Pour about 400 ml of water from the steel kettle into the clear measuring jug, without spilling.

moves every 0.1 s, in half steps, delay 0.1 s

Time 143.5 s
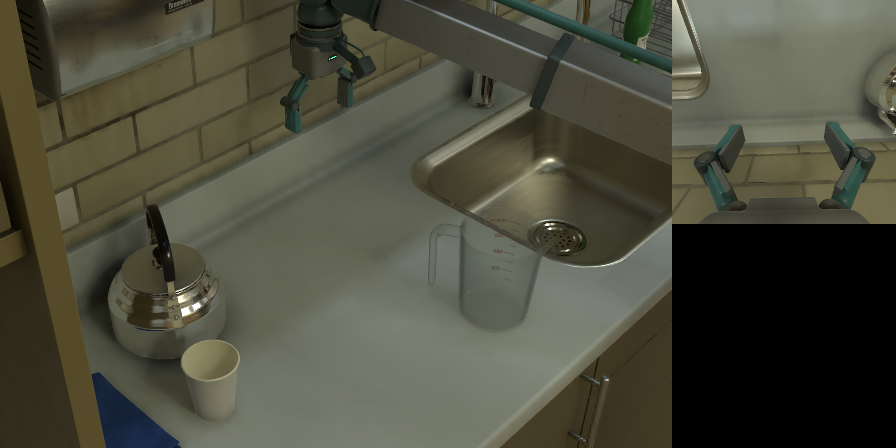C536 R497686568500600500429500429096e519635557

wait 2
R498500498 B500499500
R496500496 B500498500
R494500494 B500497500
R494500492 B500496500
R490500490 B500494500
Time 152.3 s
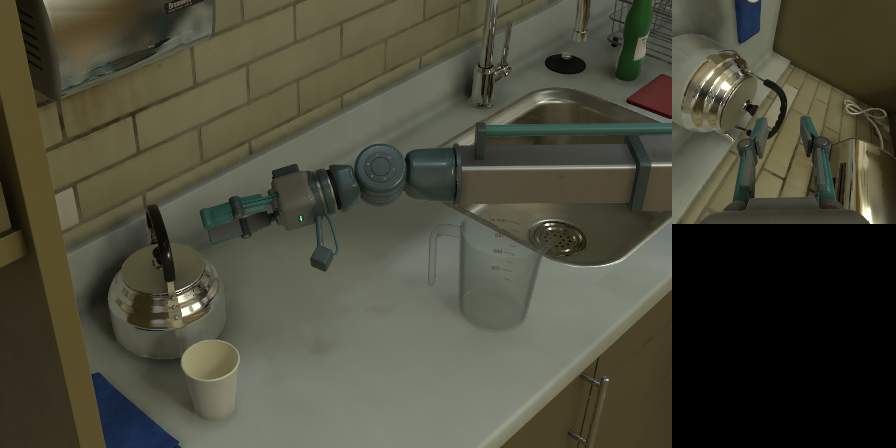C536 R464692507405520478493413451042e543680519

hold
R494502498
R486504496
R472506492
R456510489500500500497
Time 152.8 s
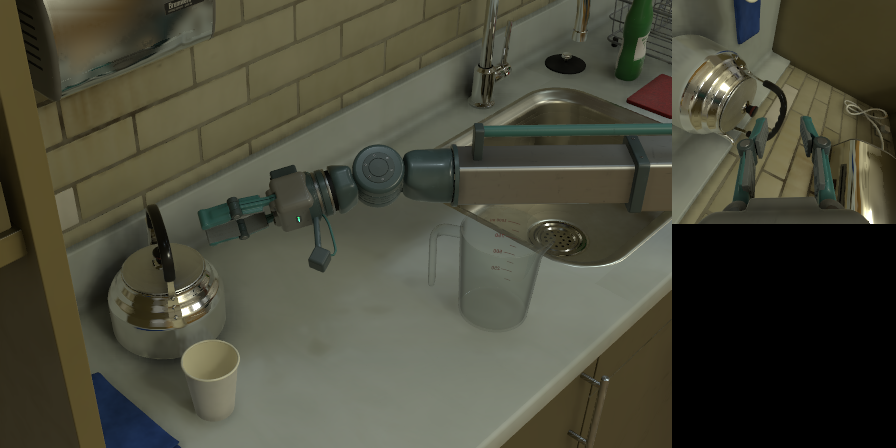C536 R462692506405520477493413451042e541680519

R442512485
R432516483
R430516483
R434516485
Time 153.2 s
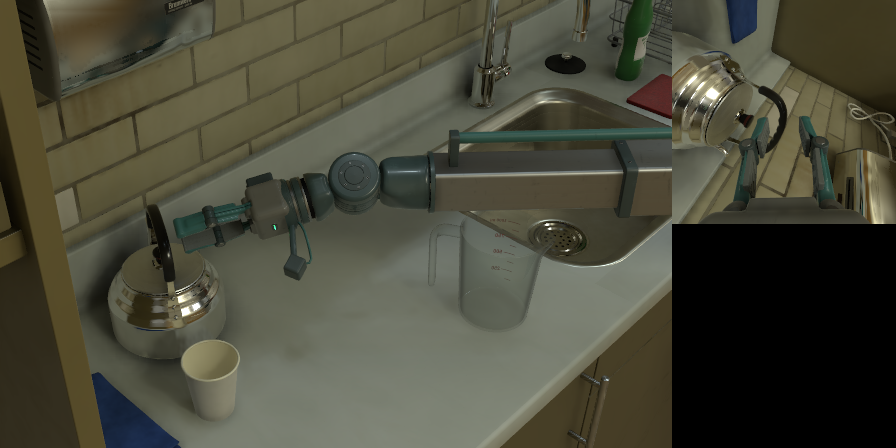C536 R452694504405520477493413451039e531682517

R444512487
R456510491500500500497
R470506492
R482504496
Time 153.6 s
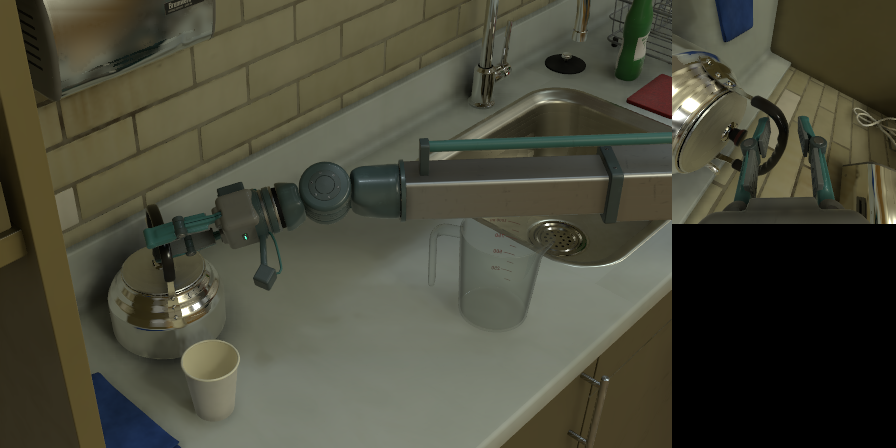C536 R444696502405520477493413451036e523684515

R490502498
hold
R498500500500500500464
hold
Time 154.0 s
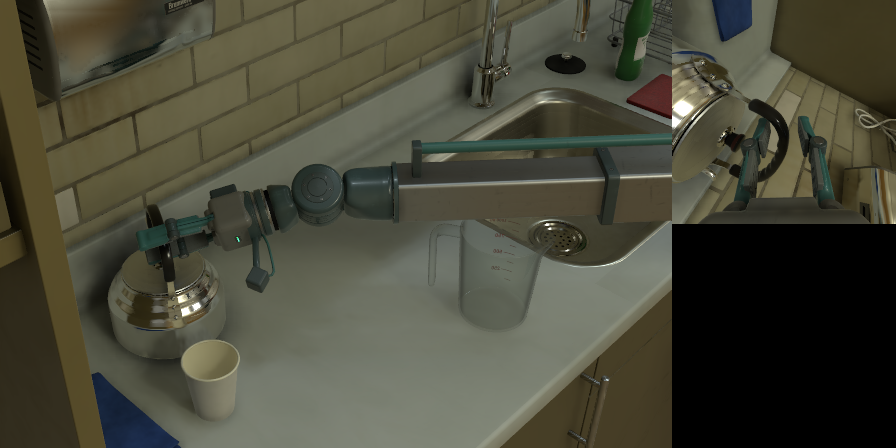C536 R443696502405520477493413451031e522684515

hold
hold
hold
hold
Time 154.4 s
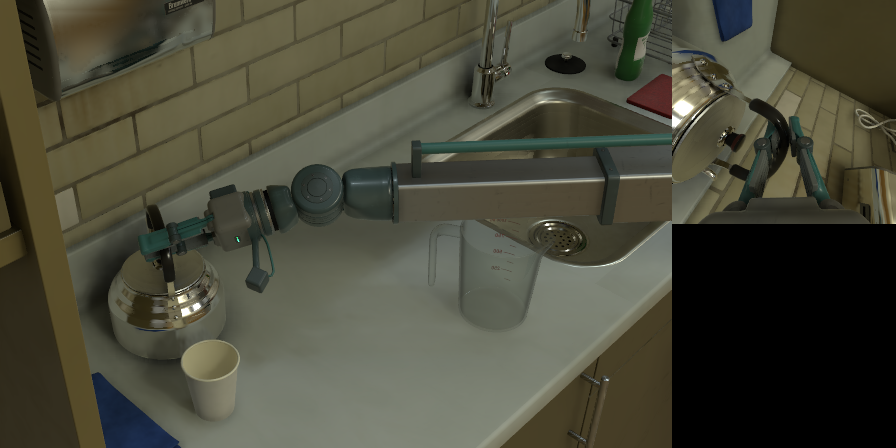C536 R443697502405520477493413451012e522684515

hold
hold
R500492500
R500486500
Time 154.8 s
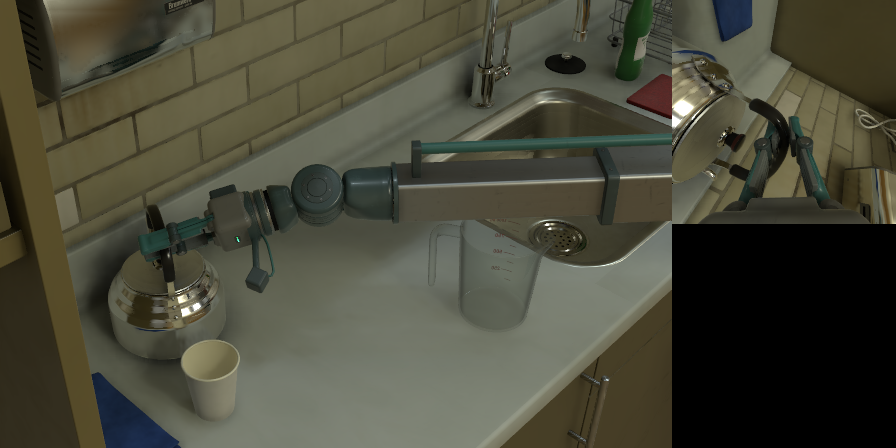C536 R443697502405520477493413451012e522684515

R500474500
R502460500
R502450500
R502448502
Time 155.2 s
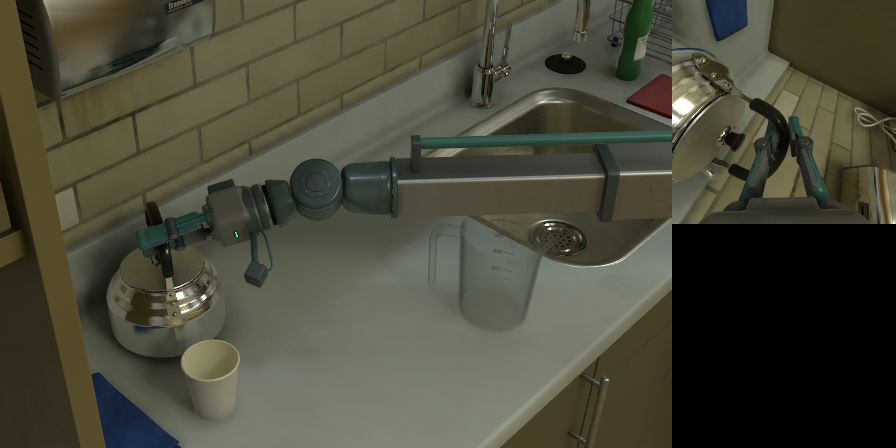C536 R443693502405520477493412452012e522680515

R502454502
R502462500
R504474500504500502500
hold
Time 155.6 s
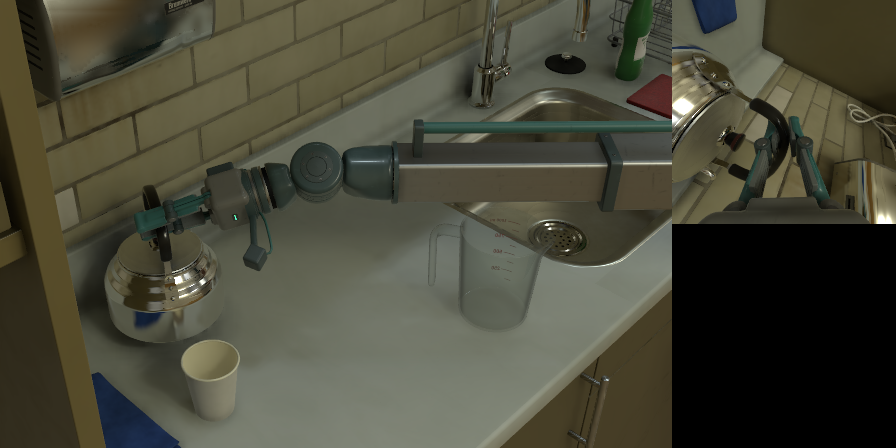C536 R443687502405520477493413452012e522675515

hold
hold
hold
hold
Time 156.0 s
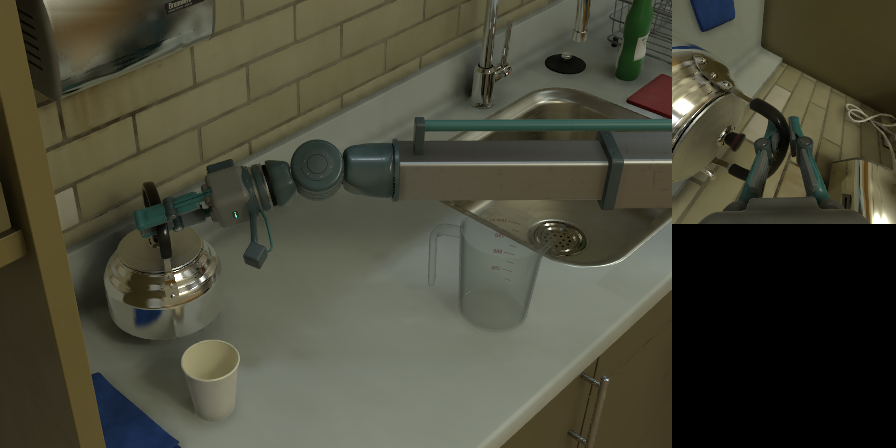C536 R443687502405520477493413452012e522675515

hold
R504494500
hold
hold
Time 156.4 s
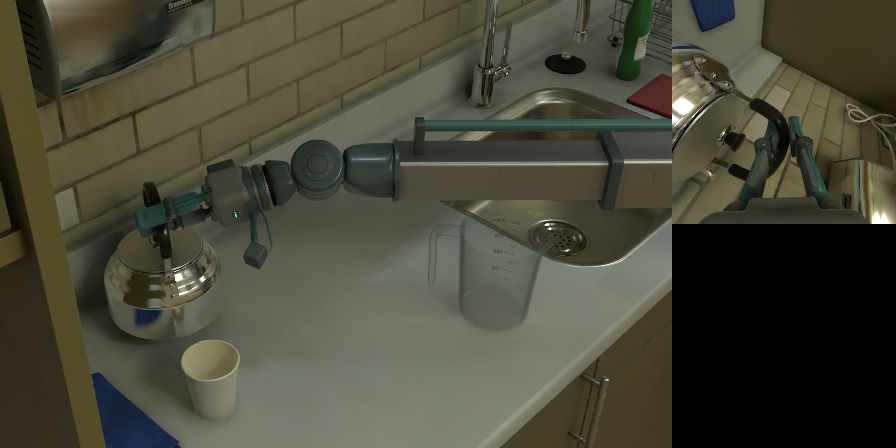C536 R443687502405520477493413452012e522675515

R508490500
R514484498502502500500
R524474496
R536466494500504500500
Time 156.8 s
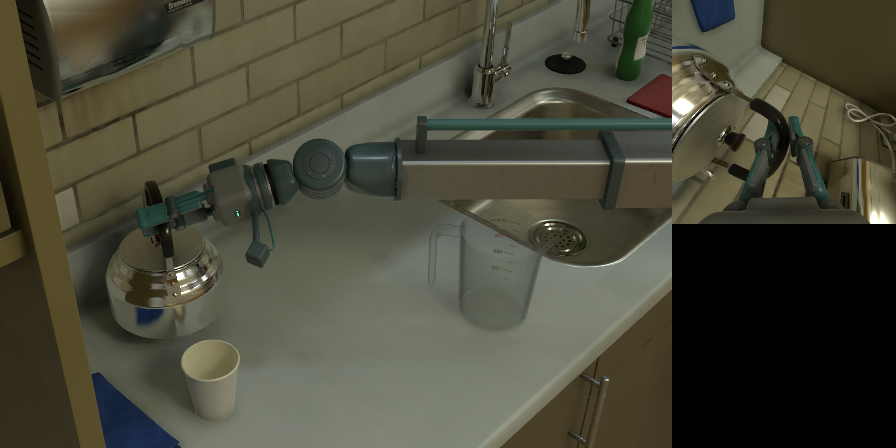C536 R444685501405521478492413452012e524674514

R550454489498504500500
R562442487496506500500
R578430483496506500500
R590422481496508500500
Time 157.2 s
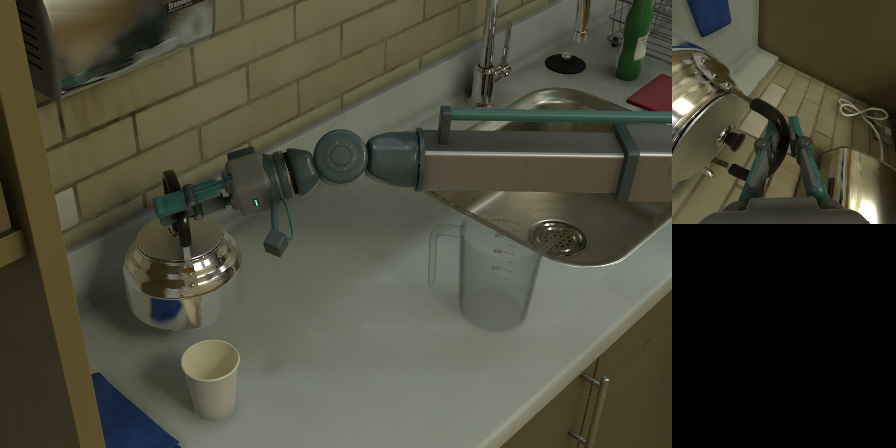C536 R453678500404521480491412454012e532667512

R598418479496508500500
R604416477494508500500
R610424477494508500500
R614430477492510500500
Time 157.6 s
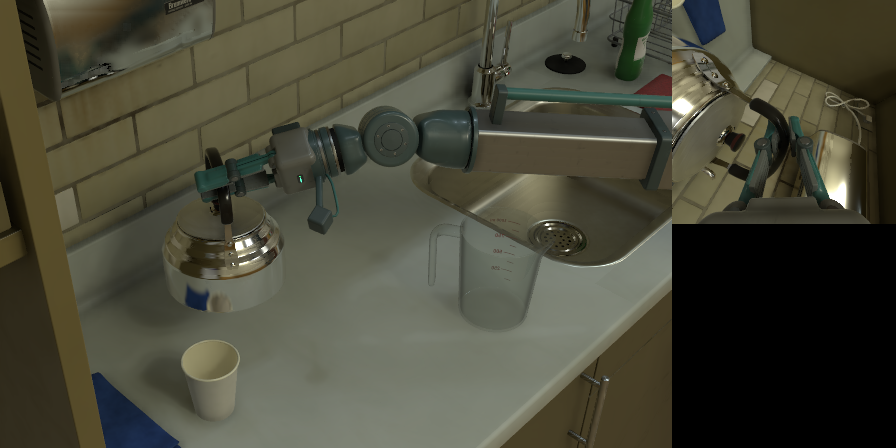C536 R468666496404521484488410458012e548657507

R618442475492510500500
R622450474492510500500
R626462474492510500500
R630470474492512500500
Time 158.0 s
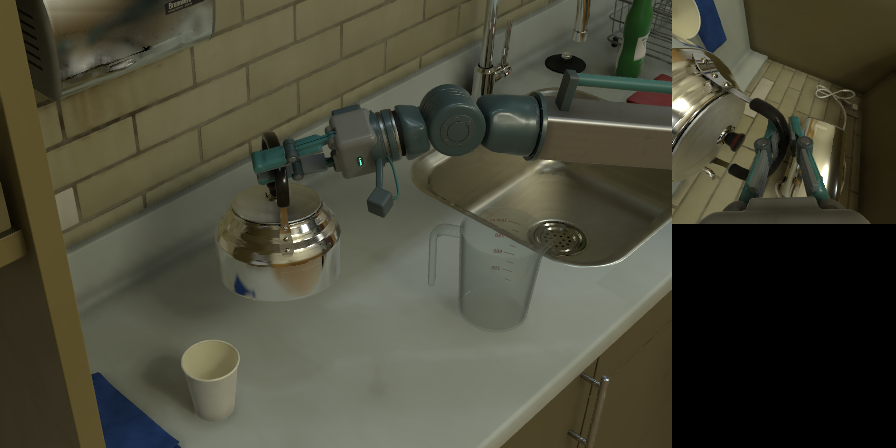C536 R487658493403521488485408463012e567650502

R632476472492512500500
R634480472492512500500
R634482472492510500500
R634482472490510498500
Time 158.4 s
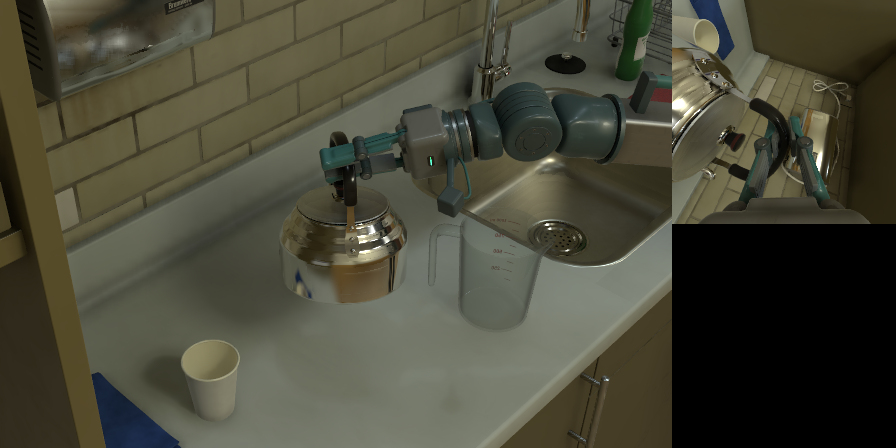C536 R508655488402521493482407469012e588648496

R634484472490512498500
R634484472490512498500
R632484474492512500500
R628482474492510500500
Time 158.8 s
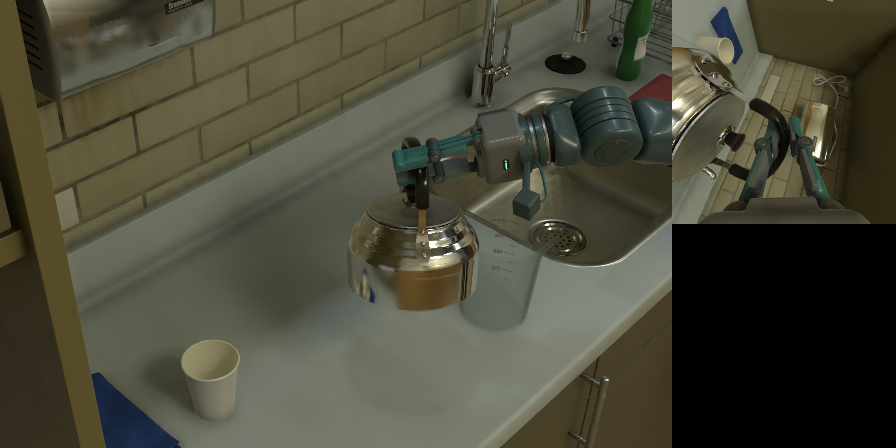C536 R529653484402522498479405476012e608646490

R616484477492510500500
R604486479492508498500
R586488483494506500500
R570490487496506500500
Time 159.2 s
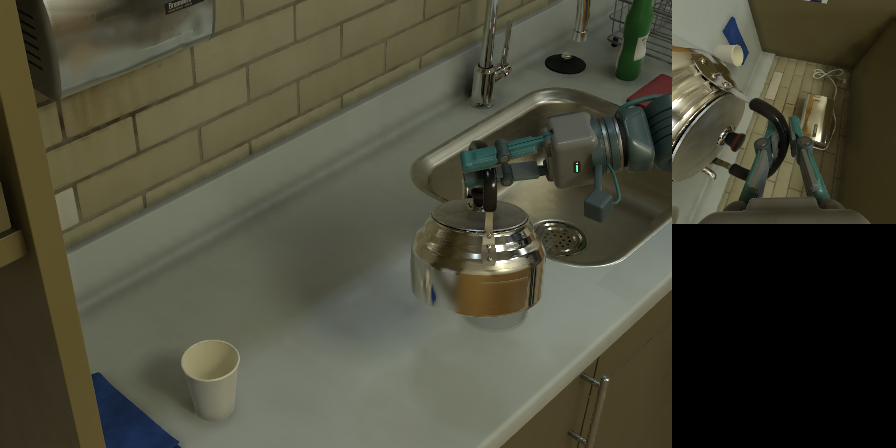C536 R546652481403523502477404482012e625645486

R552492489498504500500
R536492492
R520494496498502500500
hold
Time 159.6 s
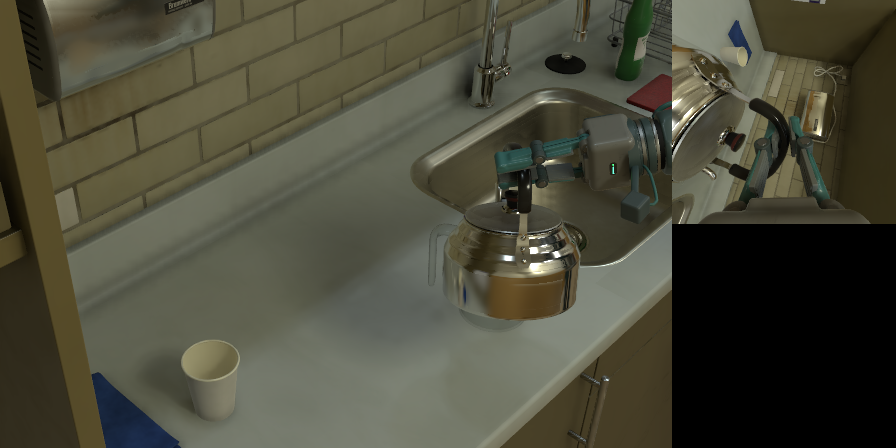C536 R553651479403523504477404483012e631645485

hold
hold
hold
R506496506496500498500
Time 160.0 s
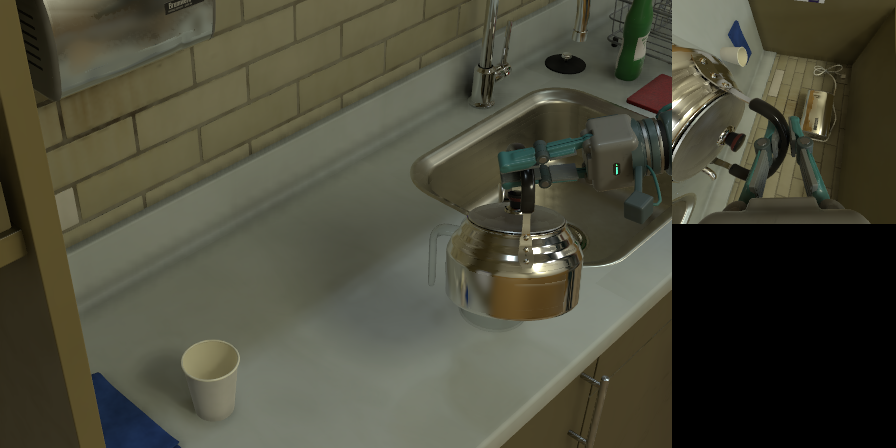C536 R553651479403523504477404484012e631645484

R510494516490500498500
R514494530482500498500
R517494542476500500500
R517498554468500500500
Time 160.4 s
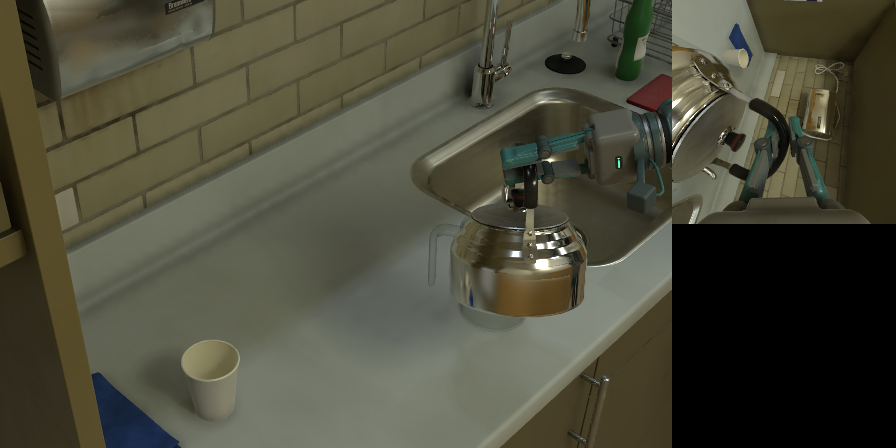C536 R555651483403524502476403492012e633644488

R517500560464500500500
R517502558460500500500
R517502552460500500500
R513500548458500501500
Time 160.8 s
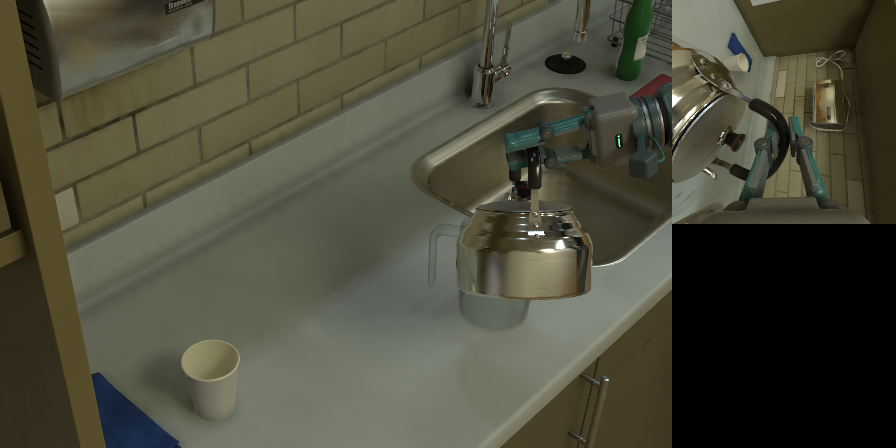C536 R557652492403523497476404512012e636645498

R509500548458500501500
R505498546458500501500
R503498544462502500500
R502498534468502500500
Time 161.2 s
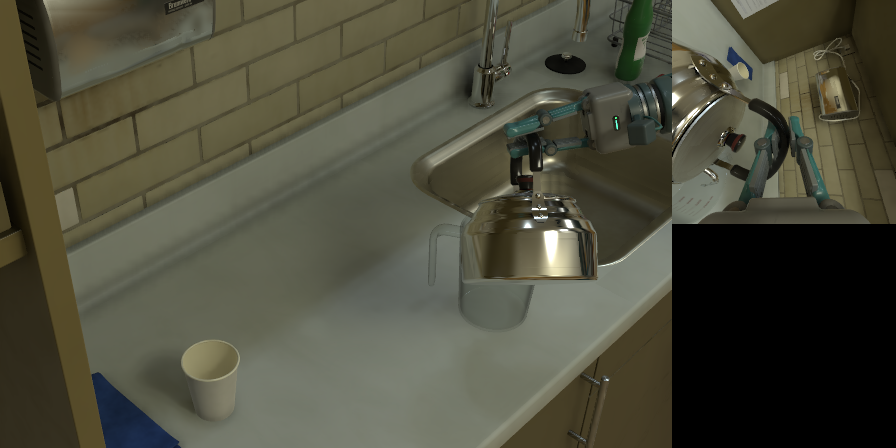C536 R558652499403522492476408532012e637646506

R502498524476500500500
R502498516482500500500
R502496510486500500500
R502496506
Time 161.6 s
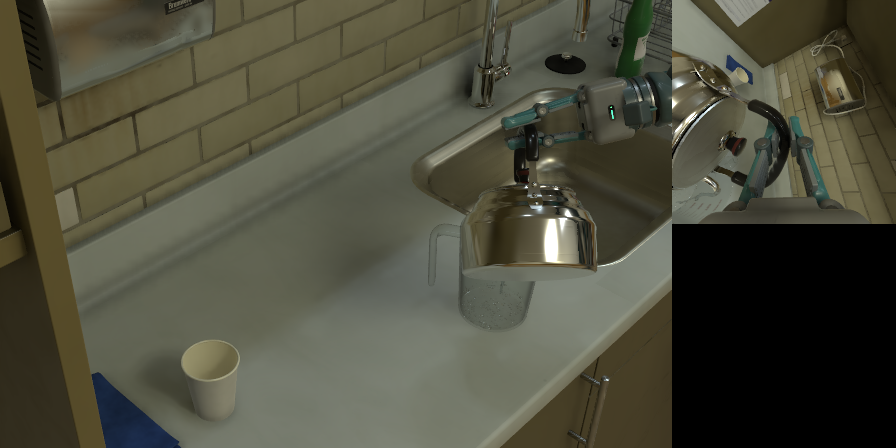C536 R558652502403521490477412541012e637647510

R502496504492500500500
R502496504
R502496504494500498500
hold
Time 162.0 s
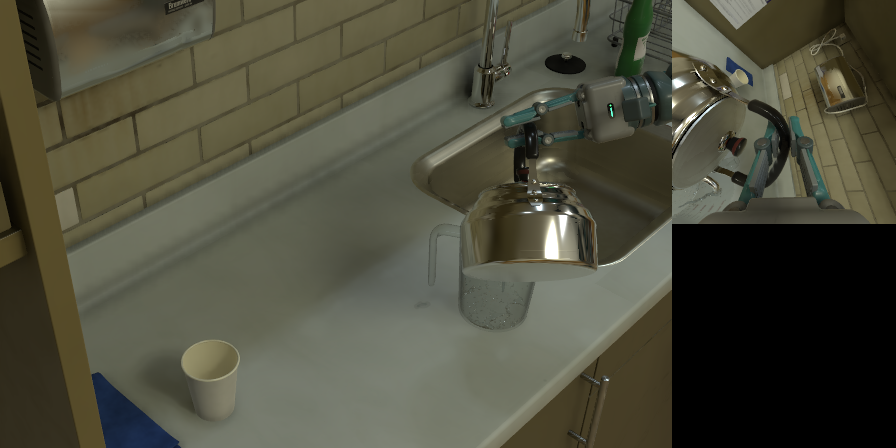C536 R558652503403521489477413543012e637647511

R502496502494500500500
R500496502494500500500
hold
R502496502
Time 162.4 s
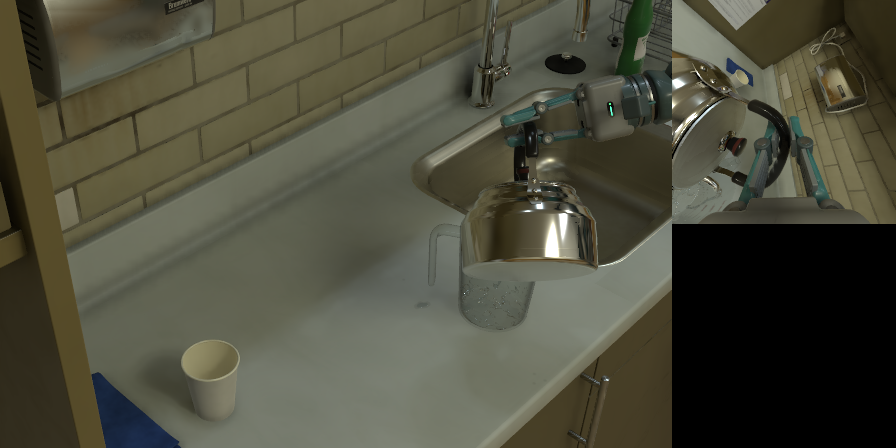C536 R557652503403521489476413544012e637647511

R502496502494500500500
hold
R502496502
R502496502
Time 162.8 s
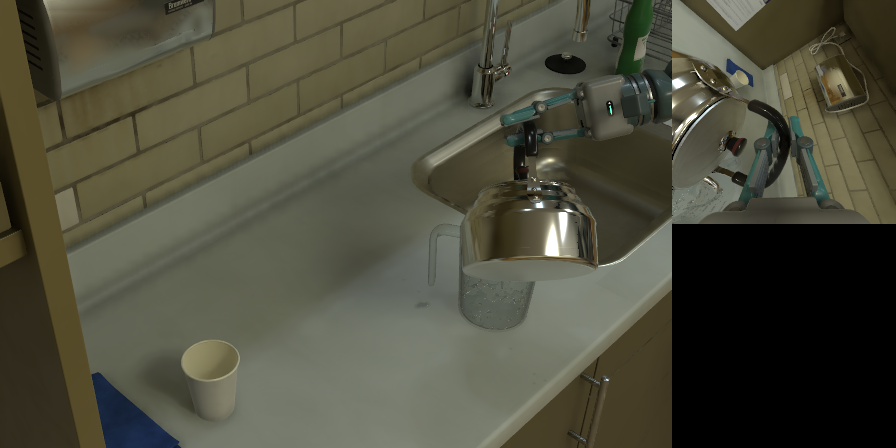C536 R557652504403521489477414545012e637647511

R502496502494500500500
R502496504
hold
hold
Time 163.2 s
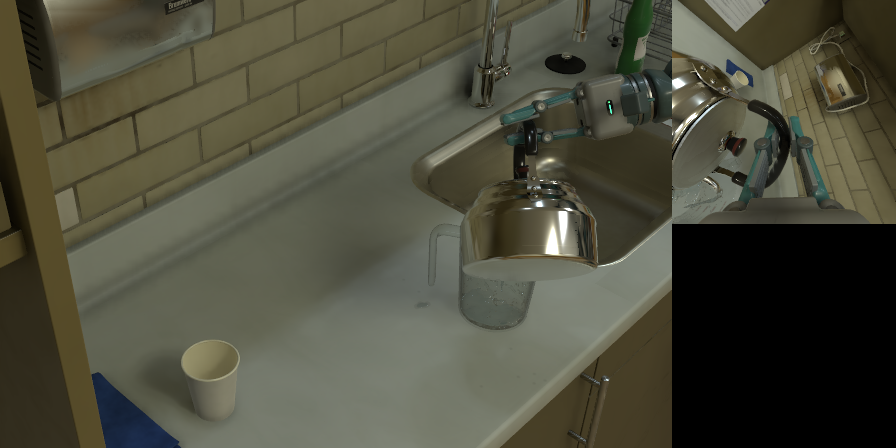C536 R558652504403520488477414546012e637647512

R502496502494500500500
hold
R502498502
R502498504
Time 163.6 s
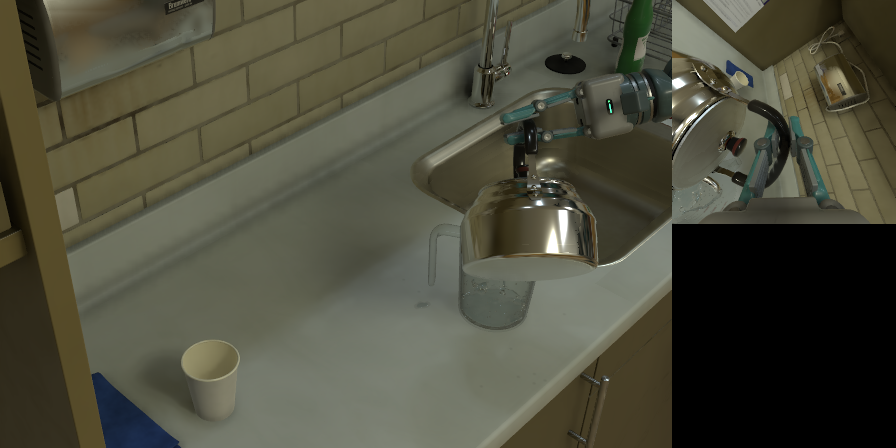C536 R558652504403520488477415547012e637647512

R502498504494500500500
hold
hold
R502496502
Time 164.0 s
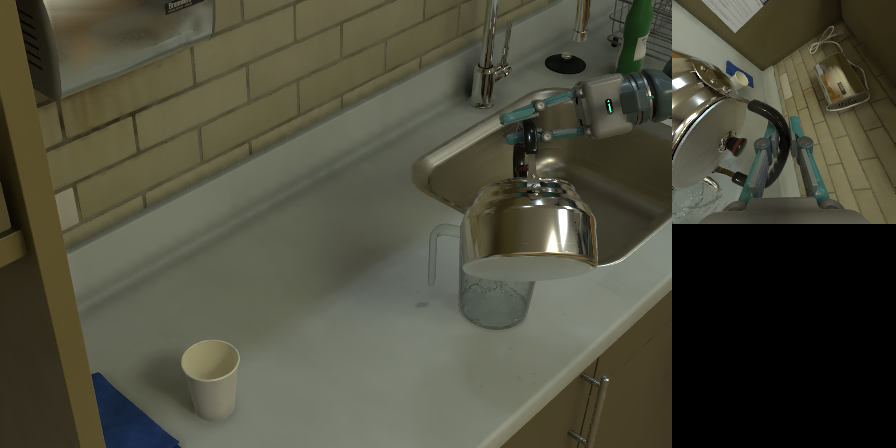C536 R558652505403520488477415548012e637648513

hold
R502496502494500498500
R502496502
hold
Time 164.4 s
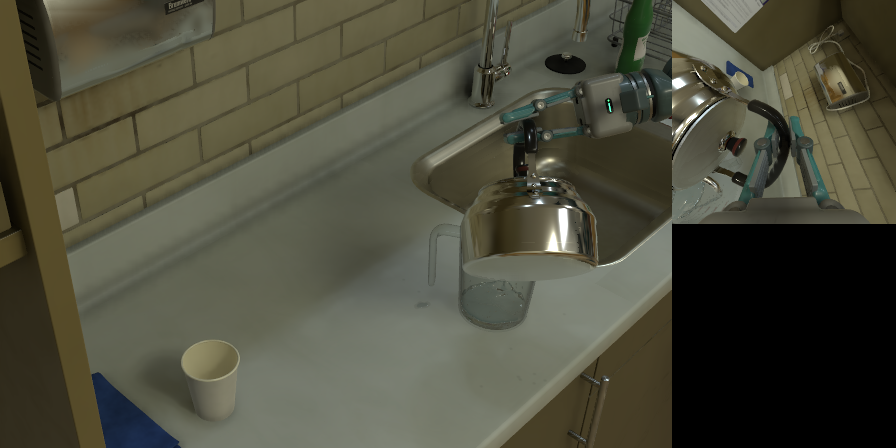C536 R558652505403520488476416548012e637648513

R500496502
R500496502496500500500
hold
R502496502
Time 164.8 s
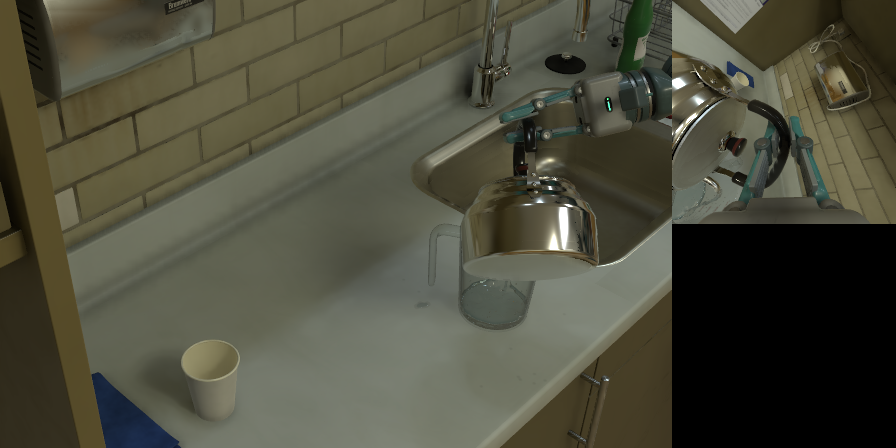C536 R557652505403520488476416549012e637647513

R502498502494500500500
hold
R502498502
R502496502
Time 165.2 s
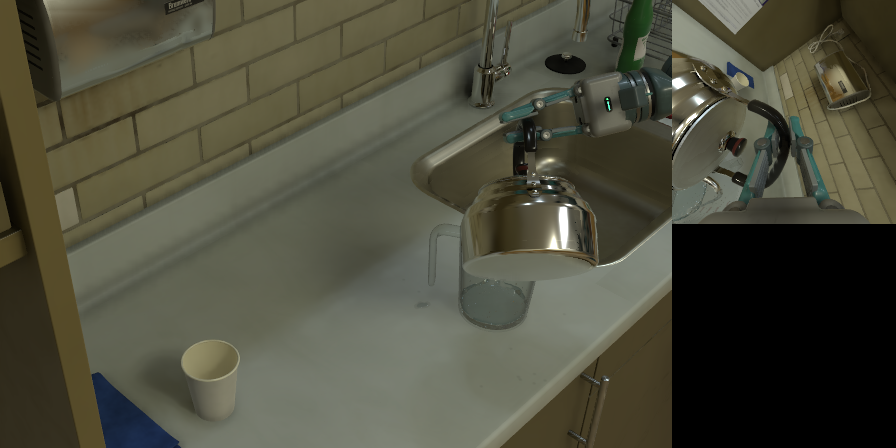C536 R557653505403520487476416549012e637648514

hold
R502496502
hold
R502496502494500500500
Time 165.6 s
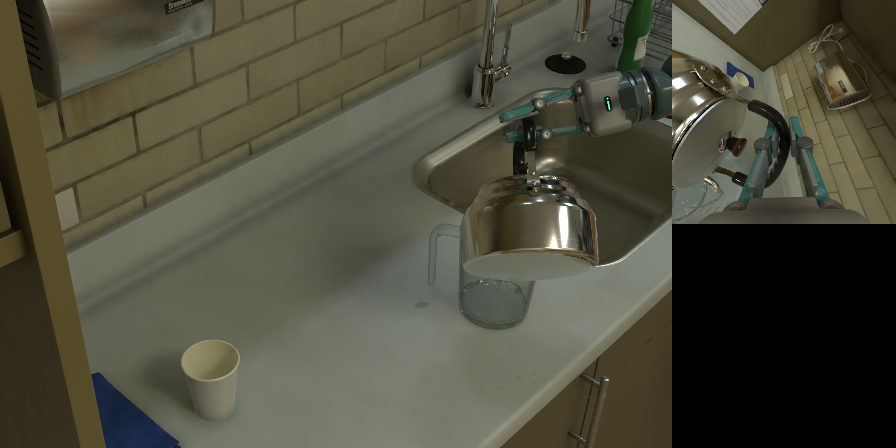C536 R558652506403520487476416550012e637648514

hold
hold
hold
R502498502
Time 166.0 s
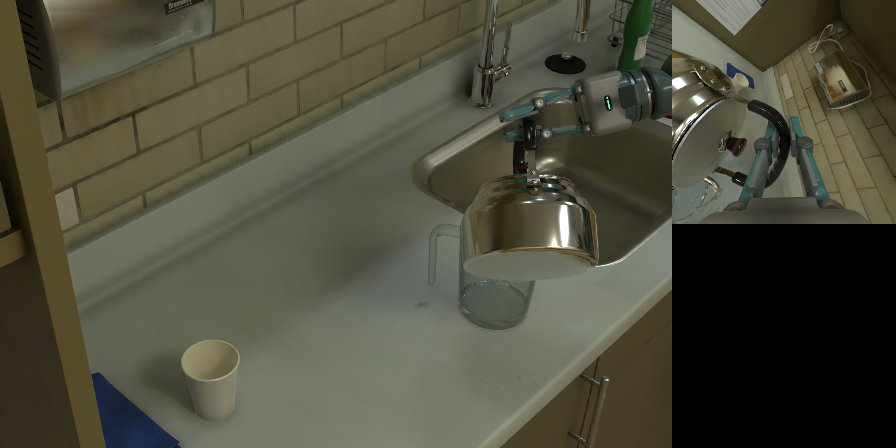C536 R558652506403520487476417551012e637648514

R502498502496500500500
hold
R500496502
R500496502494500500500
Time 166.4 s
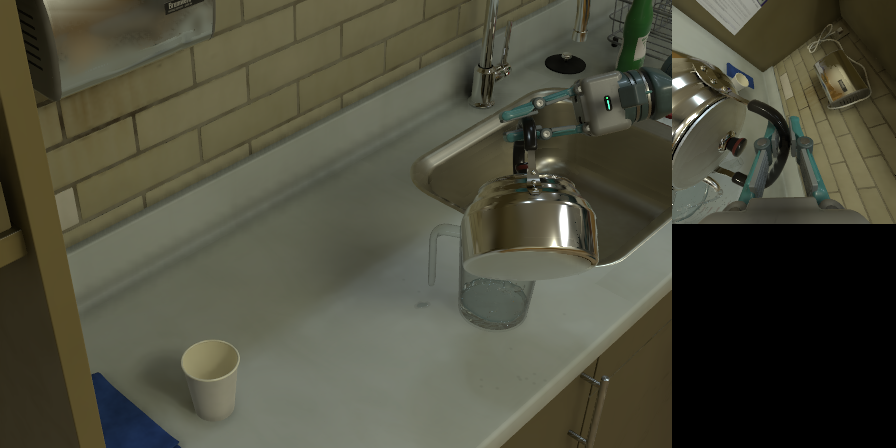C536 R558653506403520487476417551012e637648514

hold
R502496502
hold
R502496502
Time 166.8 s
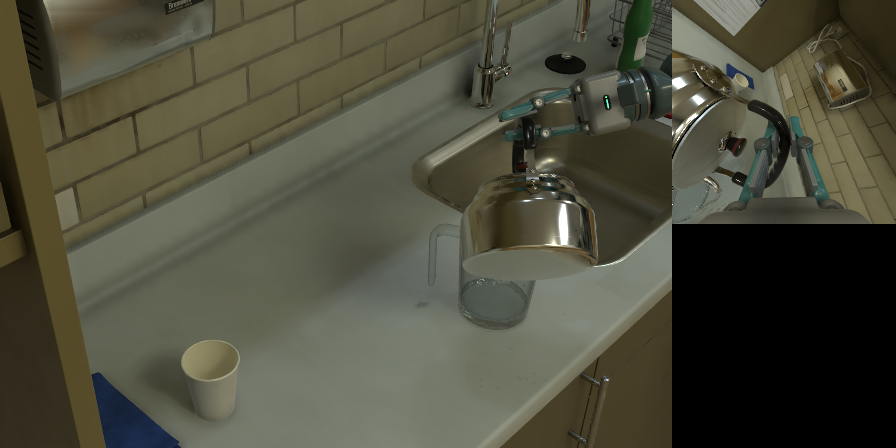C536 R557652507403520487476418552012e637648515

hold
R502498502
R502498502494500500500
hold
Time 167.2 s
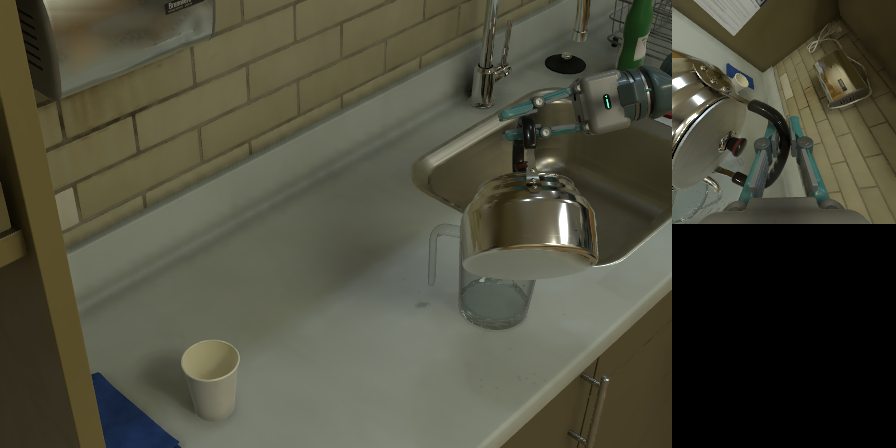C536 R558653507403520487476418552012e637648515

hold
R502496502
hold
hold
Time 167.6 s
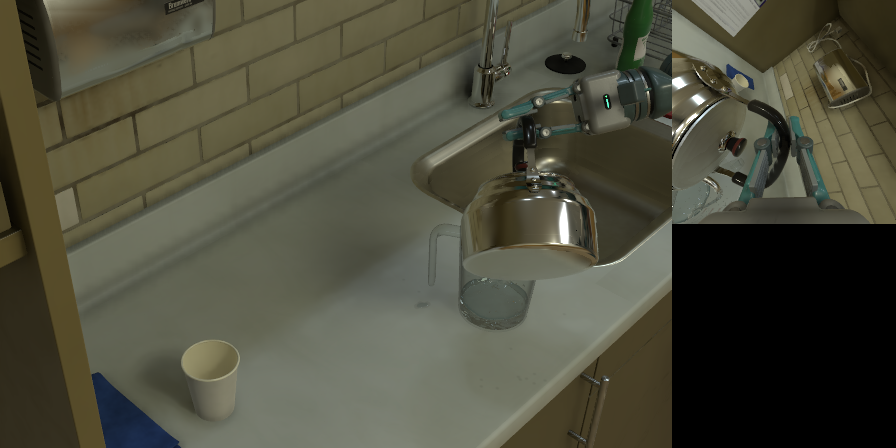C536 R558653507403519487476418552012e637648515

R500496502494500500500
hold
hold
R502498502
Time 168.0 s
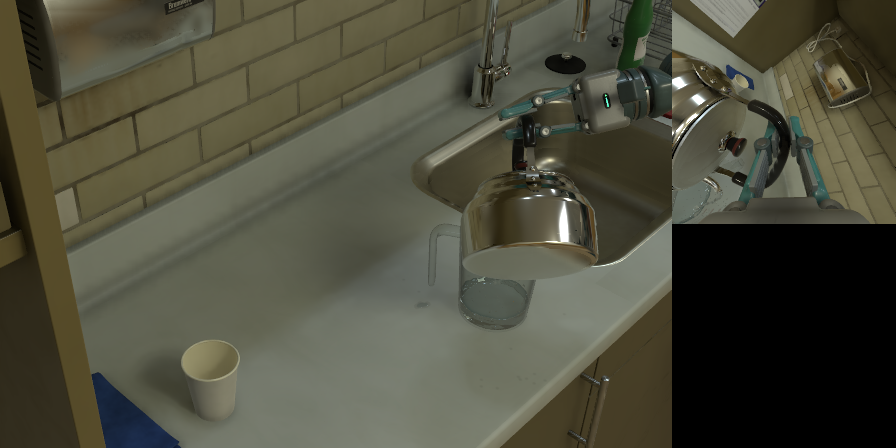C536 R557652507403519486477419553012e637648515

hold
hold
hold
hold
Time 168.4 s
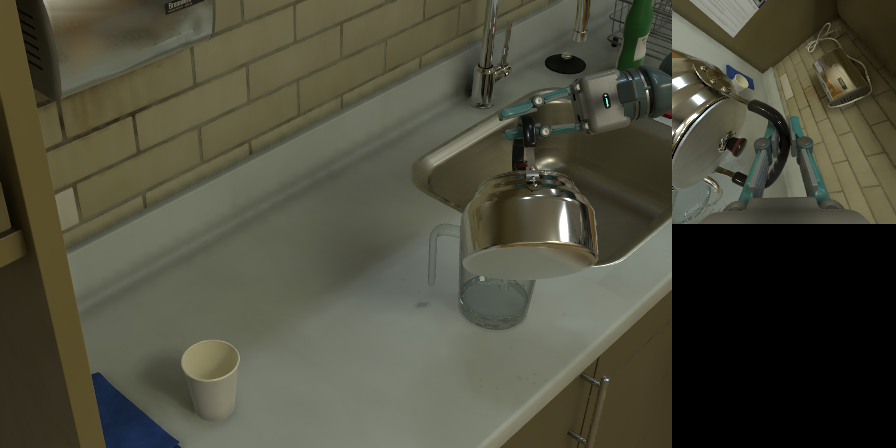C536 R558653507403519486477419553012e637648516

hold
hold
R500498500
hold
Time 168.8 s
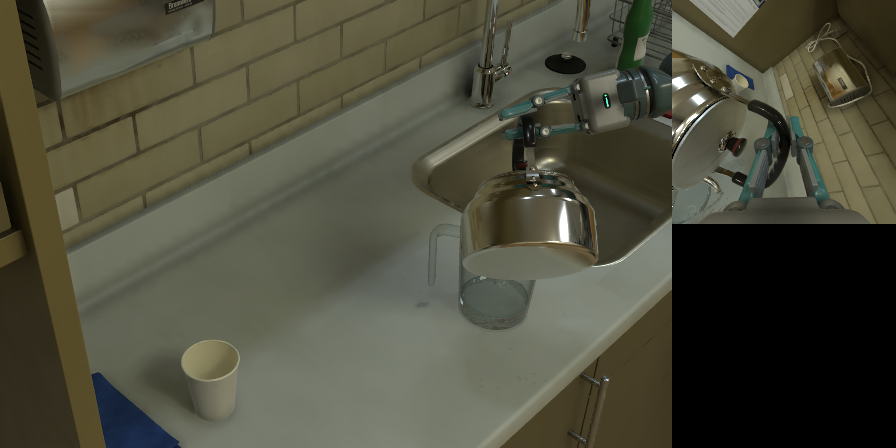C536 R558653507403519486477419553012e637648516

hold
hold
hold
hold
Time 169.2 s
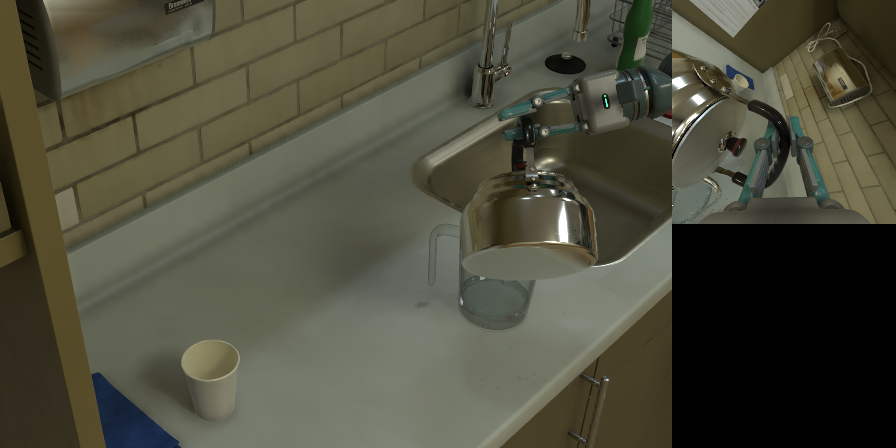C536 R557653507403519486477419553012e637648516

hold
hold
R502498504494500500500
R502498506490498500500
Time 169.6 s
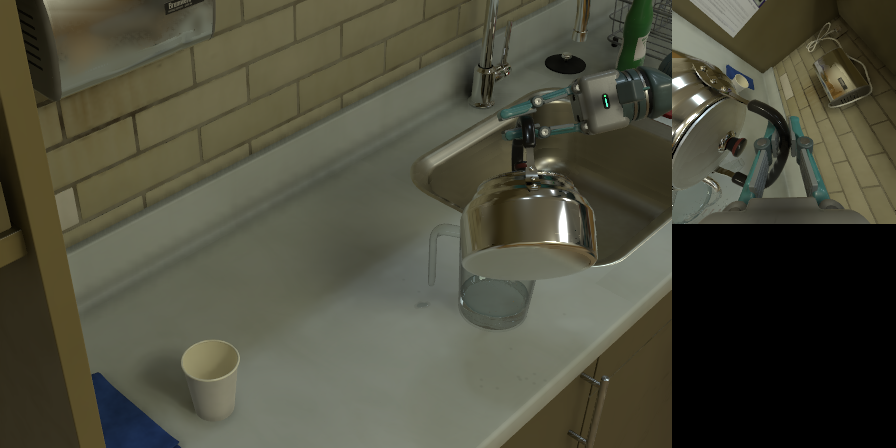C536 R557653508403519486477419554012e637648516

R500500506
R500500504492498498500
R500500502494498498500
R500498500
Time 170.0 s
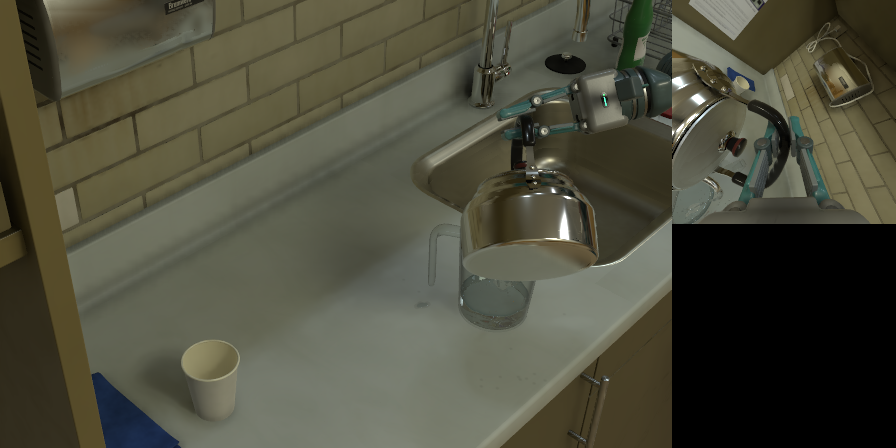C536 R557653508403519485475421556012e637649517

R500498500494498500500
hold
R500498500496498500500
R500498500496498500500
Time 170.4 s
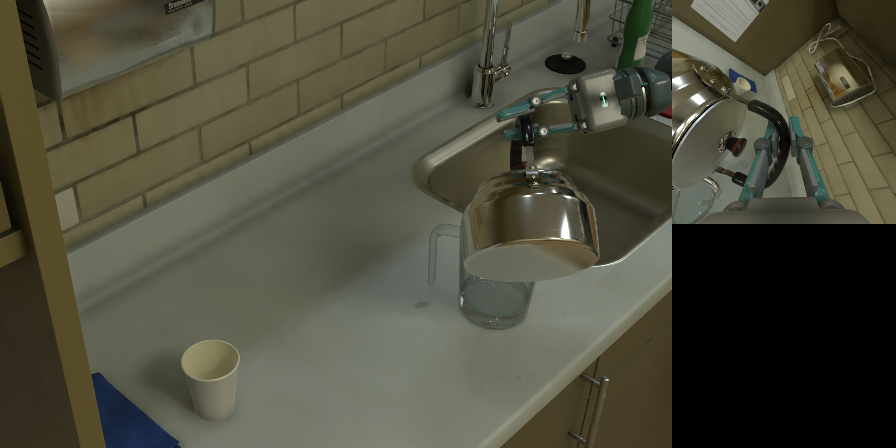C536 R557653508403519484475421556012e636649518

hold
R502498502
hold
hold
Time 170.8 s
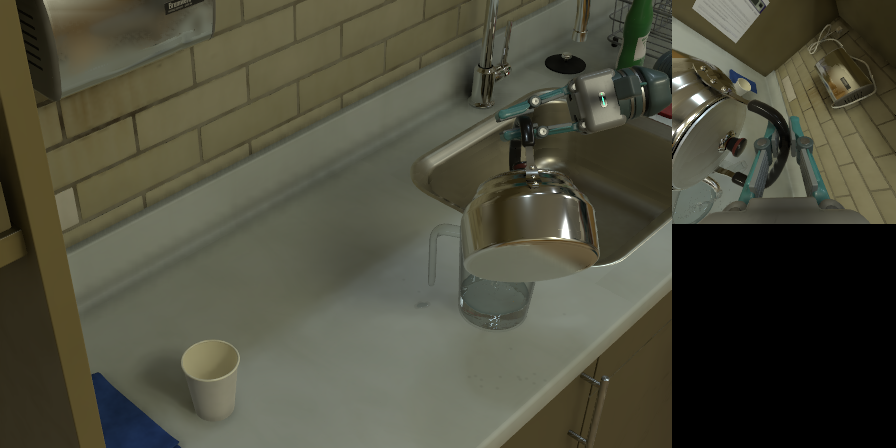C536 R557653508403519483475421556012e636649518

R502498502494500500500
hold
hold
hold
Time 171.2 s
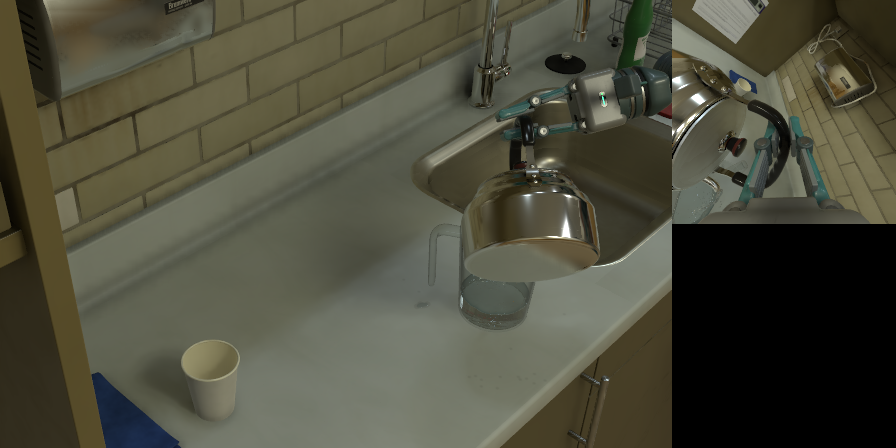C536 R557654509403519483475422557012e636649518

R500498502
hold
R500498502494500500500
R502496502
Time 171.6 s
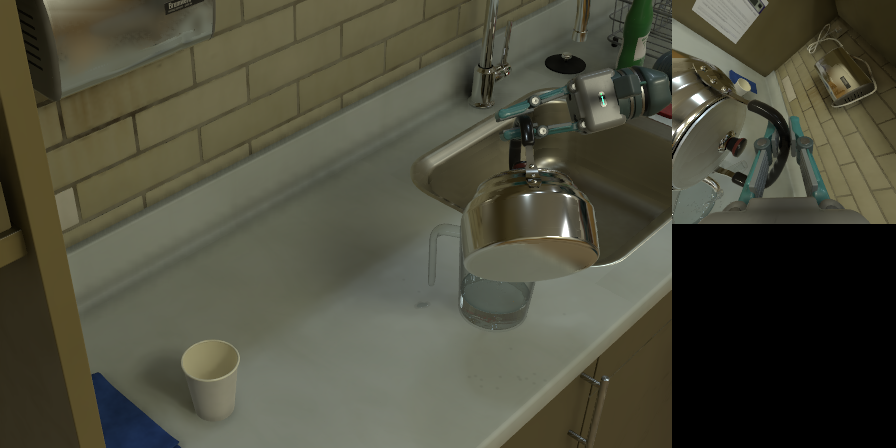C536 R557654509403518483475422557012e636649519

R502496502
hold
R502498502
R502498502494500498500
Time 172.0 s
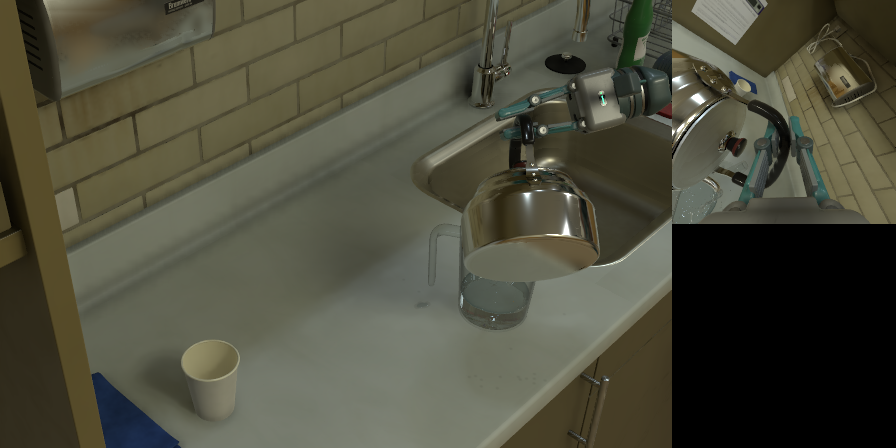C536 R557654509403518482475422558012e636649519

R502498504
hold
R500498502496500500500
hold
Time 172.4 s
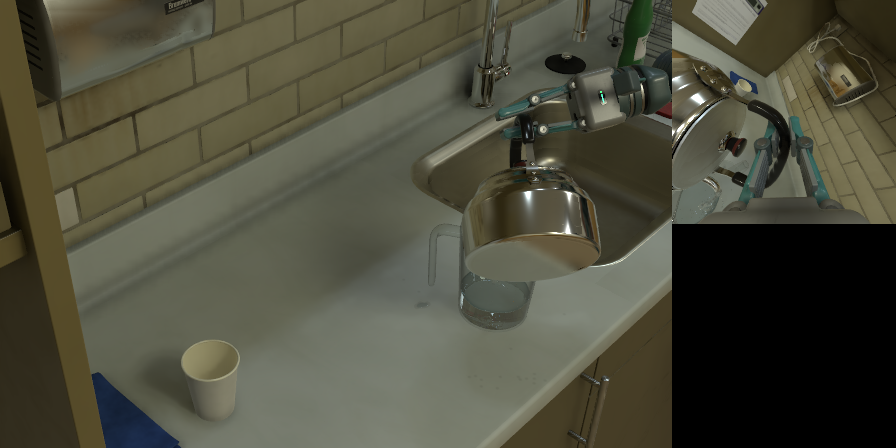C536 R557654510403519482474423559012e636649519

hold
hold
hold
hold
